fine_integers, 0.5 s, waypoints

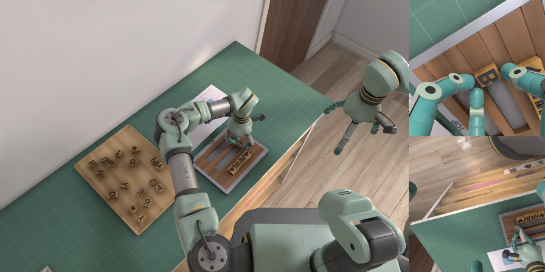R 423 -181 306, 0 0 -100, 0 100 0, 142, tips 0 -82 147, 71 41 147, -71 41 147. L 551 107 36, -1 0 -100, -66 -75 1, 26, tips 0 40 147, 10 -6 146, -10 -6 147. Base. Camera -81 235 1046, 54 0 -84, 1 -100 1
42324,-18125,30636,-33,-31382,-20,14210,0,-8183,14668,7073,4074,14674,-7075,4073,14674,55089,10710,3631,29313,-11132,-176,2610,0,3988,14682,972,-613,14644,-1012,-601,14678,0,0,0

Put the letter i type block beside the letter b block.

42321,-18139,30639,-33,-31392,-13,14210,0,-8180,14669,7073,4070,14675,-7073,4070,14675,54564,13897,7110,29236,-11083,-229,2498,0,3988,14679,937,-677,14649,-1058,-606,14680,-2,-3,-4
